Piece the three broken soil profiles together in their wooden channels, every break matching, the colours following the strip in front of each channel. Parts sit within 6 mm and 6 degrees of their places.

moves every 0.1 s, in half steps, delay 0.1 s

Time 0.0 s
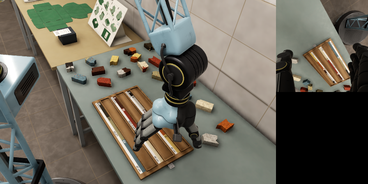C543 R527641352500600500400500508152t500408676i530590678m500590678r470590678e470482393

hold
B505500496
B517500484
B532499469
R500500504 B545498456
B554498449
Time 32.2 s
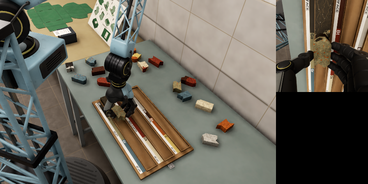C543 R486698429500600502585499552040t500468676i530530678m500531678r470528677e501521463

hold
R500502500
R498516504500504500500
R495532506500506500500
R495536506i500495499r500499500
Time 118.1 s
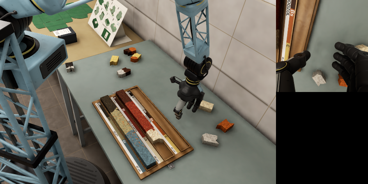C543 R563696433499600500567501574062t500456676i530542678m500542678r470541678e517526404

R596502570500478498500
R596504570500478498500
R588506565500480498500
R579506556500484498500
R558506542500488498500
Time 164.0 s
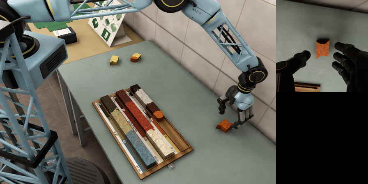C543 R616698427499600500560501420062t500457676i530541678m500542678r470541678e525560429

R498498500
R498502500t500501500i500499500m500499500r500499500
R500520500t500505500i500496500m500495500r500495500
R500540498t500508500i500492500m500492500r500492500
R500552500t500511500i500490500m500489500r500490500
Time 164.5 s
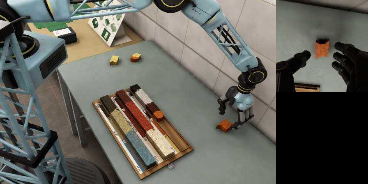C543 R617699426500600500560500420059t500458676i530540678m500540678r470540678e525560428

R500548500t500502500i500499500m500498500r500499500
R498536500t500509498i500496499m500495499r500495499
R498522500t500503500i500498500m500497500r500498500
R500510500t500501500i500495500m500496500r500495500
Rt500502500i500499500m500498500r500499500
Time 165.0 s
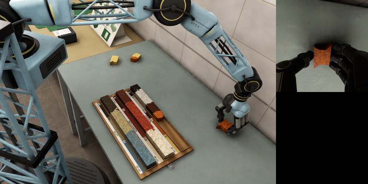C543 R617710426500600500560500420041t500467675i530532678m500532678r470532678e526570428

Rt500511497i500497499m500495498r500496499
Rt500518494i500494498m500492497r500493498
R500498500t500516495
R500482500i500493499m500491498r500493498
R500462500500498500500
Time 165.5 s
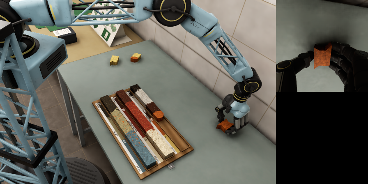C543 R617710426500600500560500420039t500469675i530531677m500531678r470531678e526570428

R494446501500496500500t500514496
R486442501500492500500m500492498
R464450500500478500500
R436460500500464500500i500494498
R407476501500450500500t500513497
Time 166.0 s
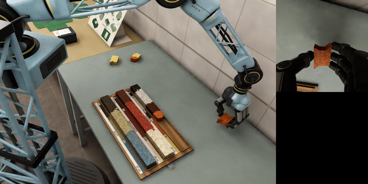C543 R611698426501600500569500427039t500469675i530531678m500531678r470530678e525556428

R390488499500440502500
R379496500500434502500i500494499
R380498498500432502500e478426462
R378498498500432502500e480436460
R380498498502434502500e479444466
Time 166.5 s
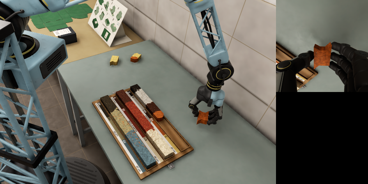C543 R584696426501600500596499471039t500468675i530531678m500531678r470530678e519532423

R379498500502434502500e481452472
R379500500500434502500t500512497i500495499m500493499r500494499e480458476
R390500499500438502500e483466484
R403504501500446502500
R428506499500460502500t500511497
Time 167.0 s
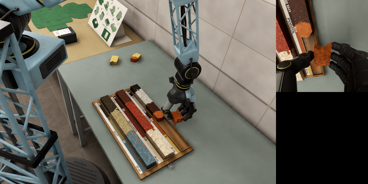C543 R550696426501600500593499536039t500469675i530531678m500531678r470531678e513519417

R450508499500474502500
R474504499500486502500r500494499
Rt500510497m500493498
R500498500500500502500
hold
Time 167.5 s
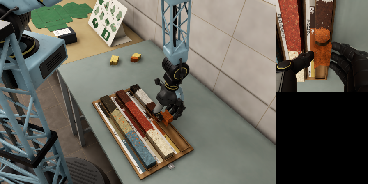C543 R541697426500600500585500552039t500468675i530531678m500531678r470531678e512517417

R500500500
R498516502
R496534504
R496540504
R498534502500500498500
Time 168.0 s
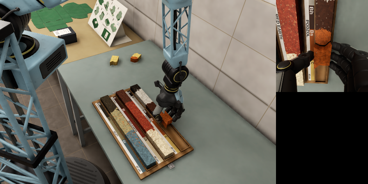C543 R540701426499600500585500552039t500468675i530531678m500531678r470531678e514521417

R496526502
R498518504
R498512504
R498506504
R498502502
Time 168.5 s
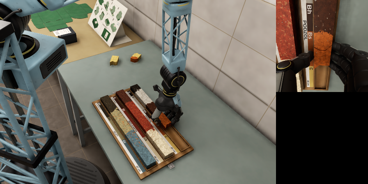C543 R540708427500600500585500552039t500468675i530531678m500531678r470531678e517526419

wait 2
Rt500509498i500496499m500495499r500495499
R500498502t500504499i500498499m500498499r500498499
Rt500499500i500501500m500501500r500501500
hold
Rt500499500i500501500r500501500
Ri500501500m500501500r500501500
R498498500t500498500i500503500m500503500r500502500
R500484500t500493500i500506500m500506500r500506500
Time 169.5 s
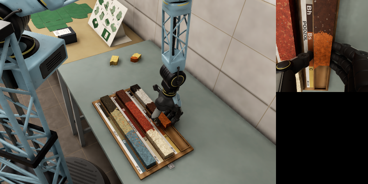C543 R540708427500600500585500552043t500466676i530533678m500532678r470533678e517526420

R500466500t500490500i500509500m500508500r500509500
R498452504500498500500m500507500
R495448514500494500500i500504500
R490460537500484500500
R486480563500472500500
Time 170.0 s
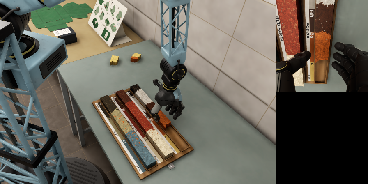C543 R539699428500600501584499554060t500457676i530541678m500541678r470541678e513518420

R477496588500460502500
R473500608500452502500
R471500616500448500500
R468500617500446498500
R468500617500448500500
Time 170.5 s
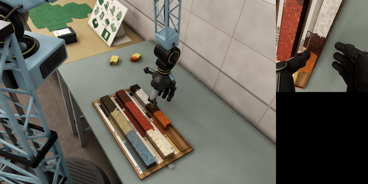C543 R533696452500600501559500581062t500456676i530542678m500542678r470542678e509516436

R470500618500448500500
R470500618500448500500
R470500618500448500500
R471500616500448500500
R471498616502446500500
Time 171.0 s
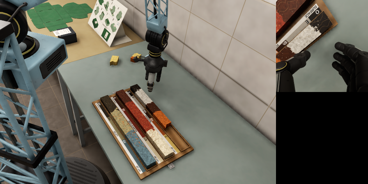C543 R525696483500600500514500599062t500456676i530542678m500542678r470542678e503518456

R471498616502446500500
R471500616500448500500
R468500617500448498500
R468500617502448498500e492530539
R471498616502448500500e499534532
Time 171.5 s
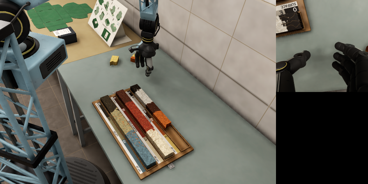C543 R517696515500600499465501593062t500456676i530542678m500542678r470542678e498523470

R473500614502448500500e499540534
R472502618502448500500
R468504617502448500500
R471504608502452500500
R477506592502458498500
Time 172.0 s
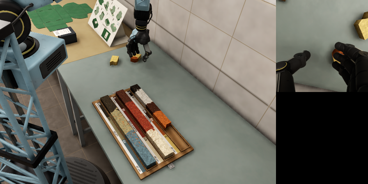C543 R509697546500600500424500566062t500456676i530542678m500542678r470542678e497535480

R483508571502468498500
R487508547500480500500
R494504523502490500500
hold
R500498500
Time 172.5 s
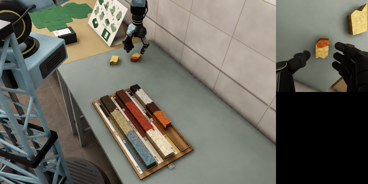C543 R505698563500600499410500544062t500456676i530542678m500542678r470542678e495544487

R500498500500500500500
R500500500
R500502498t500501500i500499500m500499500r500499500
R498520498t500504500i500496500m500495500r500495500
R498542500t500508500i500492500m500492500r500492500
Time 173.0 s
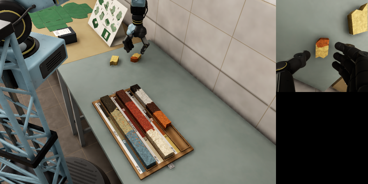C543 R505698563500600500410500543062t500456676i530542678m500542678r470542678e495544487

R498554500t500510500i500490500m500490500r500490500
R500552500t500502500i500499500m500499500r500499500
R498536500t500508498i500496499m500495499r500496499
R498522500t500502500i500498500m500497500r500497500
R500508500t500504500i500496500m500495500r500495500
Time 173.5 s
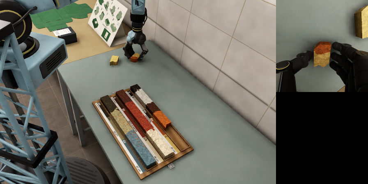C543 R505709563500600500410500544047t500464676i530534678m500534678r470534678e496553490

Rt500498500i500496500m500501500
Rt500507498m500496499r500497499
Rt500516496i500494499m500492498r500494498
Rt500520494i500493498m500490497r500493497
R500484500t500516495m500491498r500494498
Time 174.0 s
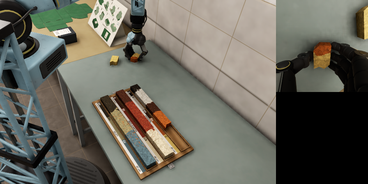C543 R505711563500600500410500544040t500468675i530530678m500531678r470528677e495553490

R500464500t500516496i500492498m500489498r500493499
R503446494500502500500t500514496m500490498e504460482
R504442484500506500500t500513497e504452476
R512448463500516500500t500512497i500493499m500491498r500494499e507446469
R518458439500526500500t500511497i500494499r500495499
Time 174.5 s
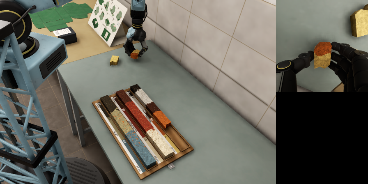C543 R505702561500600500411500545039t500469675i530530678m500531678r470528678e496545487

R527474412500536502500t500511497i500495499m500492498r500496499
R531488392500544502500t500510498
R536498383498548500500t500509498m500493499
R534500381498548500500r500497499
R534500383498548502500i500496499
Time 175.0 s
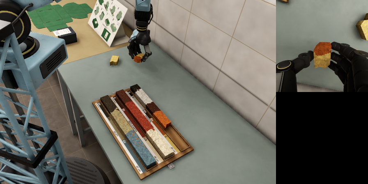C543 R513696538500600500432500573039t500468676i530530678m500531678r470528678e498530476

R536498381500548502500t500508498m500494498
R536498379500548500500
R534498381498548500500
R532500383498548502500
R534500383498548502500
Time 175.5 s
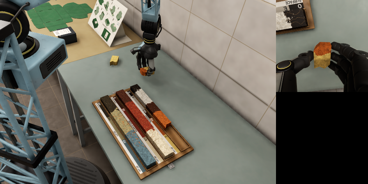C543 R522696506500600501470499596039t500468676i530530678m500531678r470528678e501522464

R536500381498548500500
R536498381498548500500
R534498383500548500500
R534500381500548500500
R534500381498548500500
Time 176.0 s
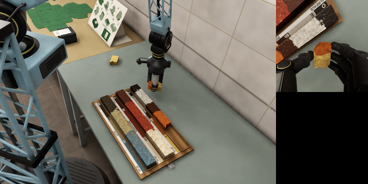C543 R531696474500600501515500599039t500468676i530530678m500531678r470528678e506518448

R534498383498548500500
R534498383500548500500
R534500381500548500500
R534500381500548500500
R534500383500548500500
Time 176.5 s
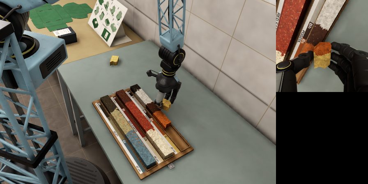C543 R539696446500600500553500585039t500468676i530530678m500531678r470528678e511517427

R531500392500546500500
R527504404500540500500
R521506428498530500500
R513506451498518500500
R508504477500510500500
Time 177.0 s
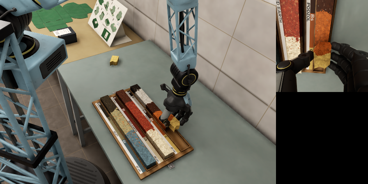C543 R548697415500600501584500555039t500468676i530530678m500531678r470528678e513519407

R503500492
hold
hold
R496518504498502498500
R495538506
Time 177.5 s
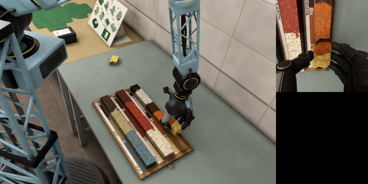C543 R549697413500600501586500551039t500468676i530530678m500531678r470528678e513519405

R495542508500502500500
R498532504
R498524502
R496520504
R498512504
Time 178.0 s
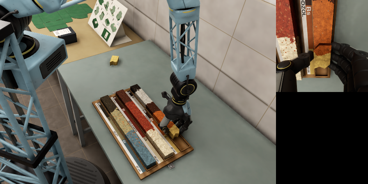C543 R548706413500600500587500549039t500468676i530530678m500531678r470528678e517527408

R498504504
R498500502
hold
hold
R498498502t500507498i500497499m500495499r500498500
Rt500503500i500499500m500498500r500499500
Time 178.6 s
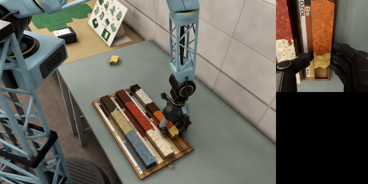C543 R548708414501600500587499549039t500468676i530530678m500531678r470528678e518528408

Rt500499500i500501500m500501500r500501500
hold
Rt500499500i500501500m500501500r500501500
Rt500499500i500501500r500501500
R500498500t500497500i500503500m500503500r500503500
R500486500t500493500i500506500m500506500r500508500
R500468500t500490500i500509500m500509500r500512500
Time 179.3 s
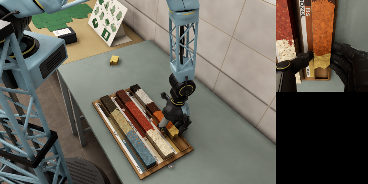C543 R547708414500600500587500549046t500465676i530533678m500534678r470532678e518528408

R498452504500498500500r500509500
R493446511500494500500t500495500r500504500
R481458532500484500500r500501500
R470478557500472500500
R456494582500458502500
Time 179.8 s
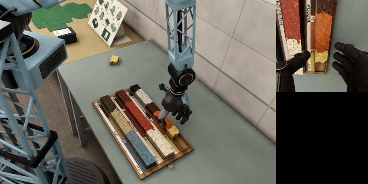C543 R545696419501600501582499557062t500456676i530541678m500542678r470542678e513518410

R446500601500448502500
R441500609500444500500
R439500611500444500500
R439500611500444500500
R439500611500444500500
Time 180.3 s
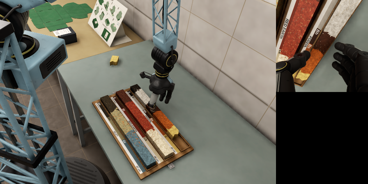C543 R530696446500600500546500589062t500456676i530541678m500542678r470542678e509515431

R439500611500444500500
R439500611500444500500
R439500609500444500500
R439500609500444500500
R439500611500444500500
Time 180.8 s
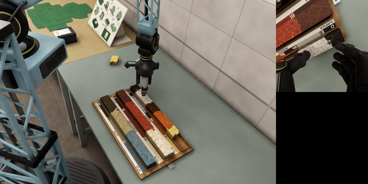C543 R514696476500600500495500600062t500456676i530541678m500542678r470542678e500515457

R441500611500444500500
R441500609500444500500e466508559
R439500609500444500500e469510551
R439498609500444500500e469510549
R439498611502444500500e471514547
